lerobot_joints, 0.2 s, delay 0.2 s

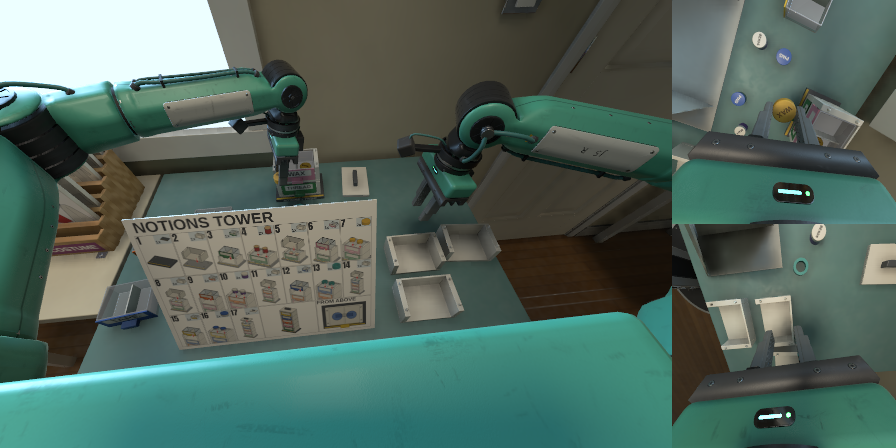R joints 89 61 -84 130 -85 87 -25, 436 -222 185, 1 14 -99, 100 7 2, 30. L joints 94 21 -96 89 93 -98 -9, 597 79 158, -6 20 -98, 97 23 -2, 32. Torso joints 555. Base. Head -6 54. Camera 128 -9 586, 58 -6 -81, -11 -99 0
{"right_j1.pos": 88.7, "right_j2.pos": 60.9, "right_j3.pos": -83.5, "right_j4.pos": 130.3, "right_j5.pos": -84.8, "right_j6.pos": 86.5, "right_j7.pos": -24.7, "right_grip.pos": 27, "left_j1.pos": 94.0, "left_j2.pos": 20.8, "left_j3.pos": -95.6, "left_j4.pos": 89.4, "left_j5.pos": 92.7, "left_j6.pos": -97.8, "left_j7.pos": -8.5, "left_grip.pos": 29, "t1.pos": 555.0, "forward.pos": 0.0, "left.pos": 0.0, "turn_left.pos": 0.0, "pan.pos": -6.0, "tilt.pos": 54.1}

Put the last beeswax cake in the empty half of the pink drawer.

{"right_j1.pos": 85.8, "right_j2.pos": 71.2, "right_j3.pos": -82.5, "right_j4.pos": 139.1, "right_j5.pos": -79.4, "right_j6.pos": 89.3, "right_j7.pos": -70.8, "right_grip.pos": 27, "left_j1.pos": 93.7, "left_j2.pos": 13.9, "left_j3.pos": -95.5, "left_j4.pos": 74.3, "left_j5.pos": 89.6, "left_j6.pos": -97.3, "left_j7.pos": -27.2, "left_grip.pos": 26, "t1.pos": 557.4, "forward.pos": 0.1, "left.pos": 0.0, "turn_left.pos": 0.0, "pan.pos": -6.0, "tilt.pos": 54.1}
